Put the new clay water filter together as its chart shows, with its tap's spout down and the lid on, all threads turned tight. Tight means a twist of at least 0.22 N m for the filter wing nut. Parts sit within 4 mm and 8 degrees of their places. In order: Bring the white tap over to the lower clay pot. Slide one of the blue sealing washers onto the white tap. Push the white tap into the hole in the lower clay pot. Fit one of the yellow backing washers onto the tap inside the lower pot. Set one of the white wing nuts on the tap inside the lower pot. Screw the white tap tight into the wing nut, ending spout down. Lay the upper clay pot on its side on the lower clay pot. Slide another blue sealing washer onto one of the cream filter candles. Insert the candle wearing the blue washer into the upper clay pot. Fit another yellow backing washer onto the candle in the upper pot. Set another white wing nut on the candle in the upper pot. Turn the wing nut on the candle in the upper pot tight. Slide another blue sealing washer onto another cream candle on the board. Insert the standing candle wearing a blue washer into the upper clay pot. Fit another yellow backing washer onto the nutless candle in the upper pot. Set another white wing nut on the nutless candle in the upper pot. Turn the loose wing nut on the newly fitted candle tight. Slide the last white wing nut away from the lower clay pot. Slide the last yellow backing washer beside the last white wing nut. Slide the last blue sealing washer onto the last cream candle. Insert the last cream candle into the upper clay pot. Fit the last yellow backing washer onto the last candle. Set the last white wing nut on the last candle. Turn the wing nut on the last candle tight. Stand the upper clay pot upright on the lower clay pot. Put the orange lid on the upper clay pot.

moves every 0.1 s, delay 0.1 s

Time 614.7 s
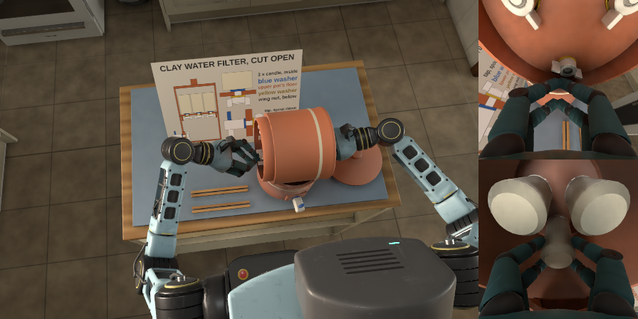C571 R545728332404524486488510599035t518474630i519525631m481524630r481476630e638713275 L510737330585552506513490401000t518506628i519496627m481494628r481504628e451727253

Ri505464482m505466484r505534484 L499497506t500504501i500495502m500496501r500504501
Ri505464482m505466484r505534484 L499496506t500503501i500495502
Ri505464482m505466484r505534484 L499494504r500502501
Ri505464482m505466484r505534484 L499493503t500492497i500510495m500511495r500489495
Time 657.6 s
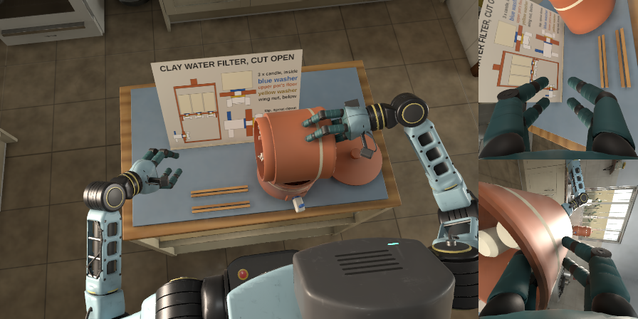C571 R543696333405528488472404496001t519495631i519512630m481513630r481495630e634714281 L456730325551566555511558420027t519522631i519478631m481478631r481522631e431713221

R490493498501500492500t500516491i500477488
R485490497502500489500t500519489i500474485m500474486r500525483
R481488496502500488500t500521487i500471483m500472484r500528480
R479487495502500487500t500523486i500469480m500470482r500531477
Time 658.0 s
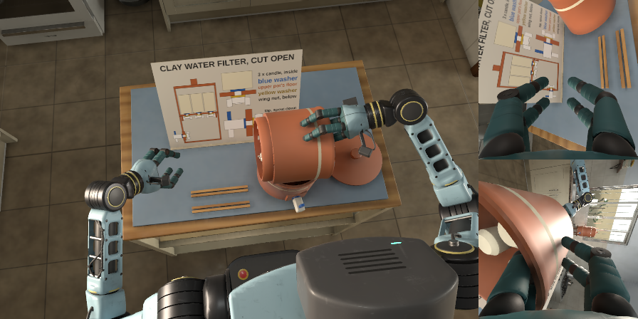C571 R541695333407535488466406496001t519495631i519511630m481512630r481494630e633711285 L456730325551566555511558419027t519522631i519478631m481478631r481522631e431714221

R478488495502500487500
R478488495502500487500
R479489495502500487500i500469481
R479490495502500487500
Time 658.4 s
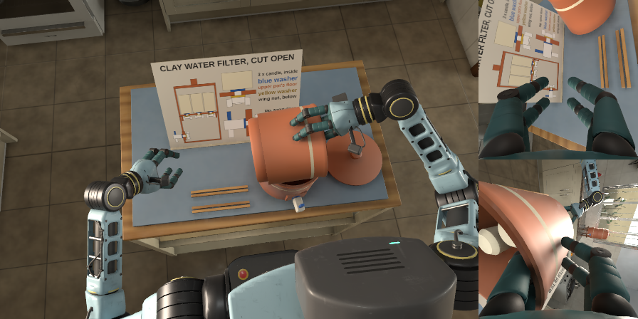C571 R535692332413547489453412494000t518495631i519511630m481511630r481494630e630707293 L456730325551566555511558420027t519522631i519478631m481478631r481522631e431713221

R480489495502500487500
R482487496503502485500
R486484497502504484500
R490482498502508482500
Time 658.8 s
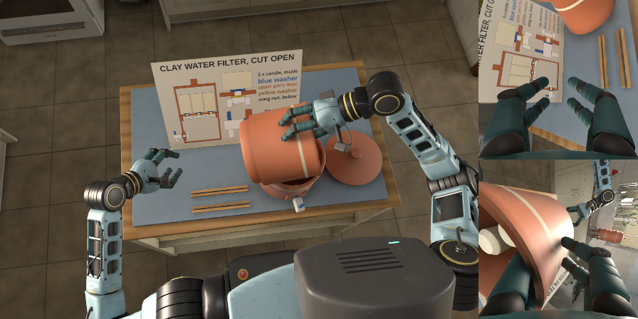C571 R528690331421560490441420493000t518495631i519511630m481511630r481494630e624701302 L456730325551566555511558420027t519522631i519478631m481478631r481522631e431714221

R495482499501513481500i500469480m500469481
R499484500501517481500
R503483501501520481500
R502485502500522483500
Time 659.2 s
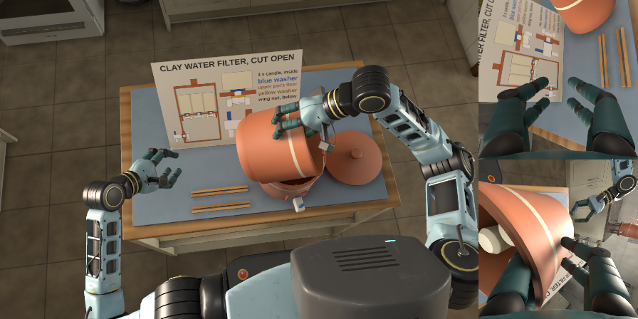C571 R525687331433575498425433500000t518494631i519510630m481510630r481493631e619693310 L455730325551566555511558419027t519522631i519478631m481478631r481522631e431714220

R500487504499523484500
R498492505498524486500
R499494506497525487500
R501496506496525487500e486474510
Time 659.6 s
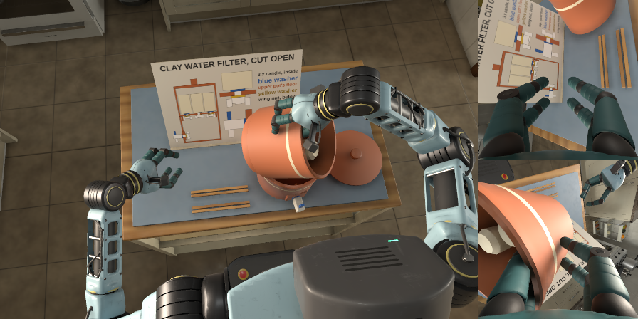C571 R525686333449585512417448521000t518493631i519509630m481510630r481493631e613684315 L456730325551566555511558419027t519522631i519478631m481478631r481522631e431713220

R503496507495525487500e486469510
R503496506495520489500e490470508
R503494504497513493500e494479505
Re497487502
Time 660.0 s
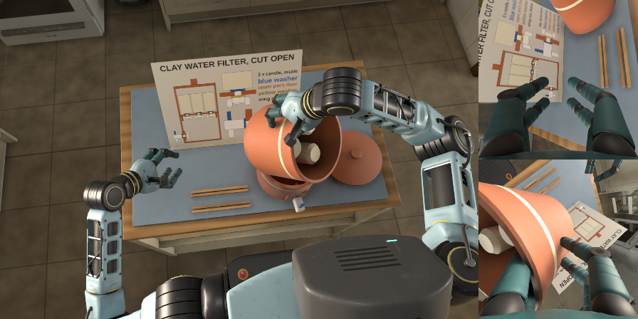C571 R525687337465591519420460545000t518493631i519510630m481510630r481493631e609677318 L455730325551566555511558419027t519522631i519478631m481478631r481522631e431714220

hold
R503494497
R503494497499500497500
hold
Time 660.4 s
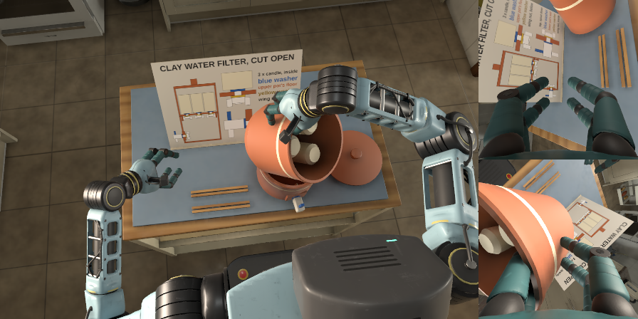C571 R525687337467592521422461549000t518493631i519510630m481510630r481493631e609675318 L455730325551566555511558419027t519522631i519478631m481478631r481522631e431714220

R502493497498500496500
hold
hold
hold
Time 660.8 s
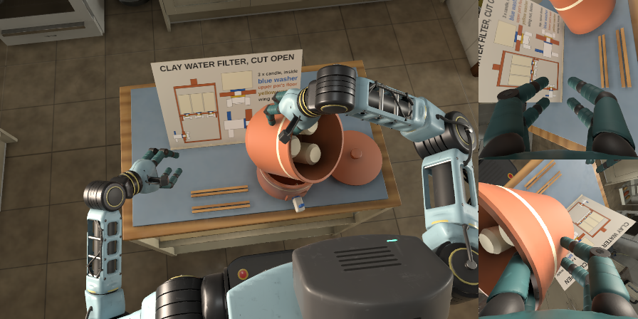C571 R525687337468593520422463550000t518493631i519510630m481510630r481493631e608674318 L455730325551566555511558419027t519522631i519478631m481478631r481522631e431714220

hold
hold
R504493497
R504493496
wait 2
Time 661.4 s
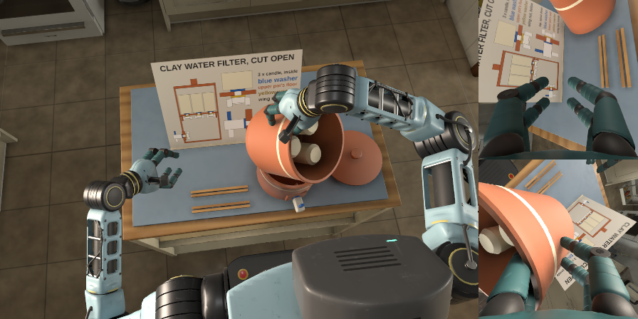C571 R525687337469593520422463550000t518493631i519510630m481510630r481493631e608674318 L455730325551566555511558419027t519522631i519478631m481478631r481522631e431714220

hold
hold
R503495501496508494500e499486502
R505497506494516491500e496474503
R506498510492522489500e495468503
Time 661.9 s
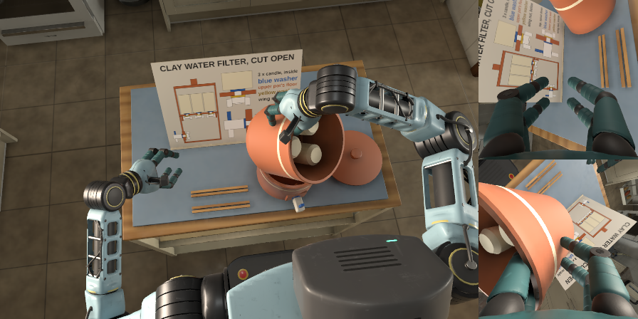C571 R525687337469593520422464551000t518493631i519510630m481510630r481493631e608674318 L455730325551566555511558419027t519522631i519478631m481478631r481522631e431714220

R507498511491524488500e493468502 Le501502503
R509498511490525489500e492471501
R510499511489525489500e491474500
R512498512489525490500e492476499
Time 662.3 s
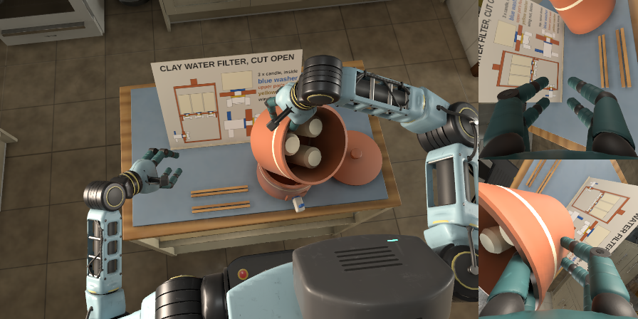C571 R527689341483597517435476572000t518494631i519510630m481510630r481493631e606664319 L455731325551566555511558419027t519522631i519478631m481478631r481522631e432714220

R513499511488525491500e491481499
R514499511487525492500e493482498
R515500510487525492500e493485498
R515500510486525493500e493491499
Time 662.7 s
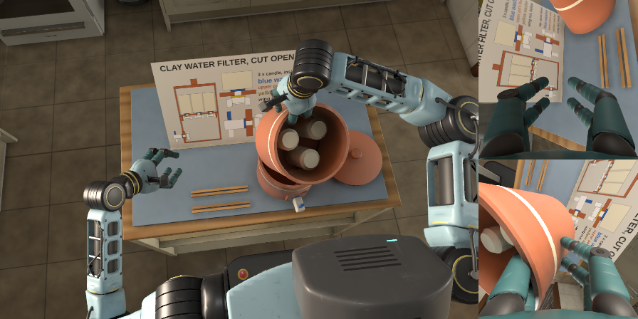C571 R531691346495599510456489589000t518494631i519510630m481511630r481493631e604658319 L455730325551566555511558419027t519522631i519478631m481478631r481522631e432714220

R515501509486525494500e494497500 Le499500502
R515502508485525495500e495499499
R516503506484525496500e499497499 Le498503503
R517502505484525497500e501497498
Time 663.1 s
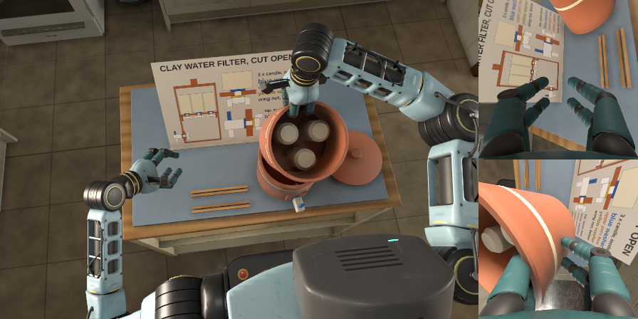C571 R535694349500600498482502598000t518494631i519511630m481511630r481493631e603657319 L456731325551566555511558419027t519522631i519478631m481478631r481522631e432714220

R518502504484525499500e505501499 Le498503503
R519502503484525500500e508505499 Le498503503
R519504501483525501500e510509499 Le498505503
R519503500483525502500e514511498 Le499503503
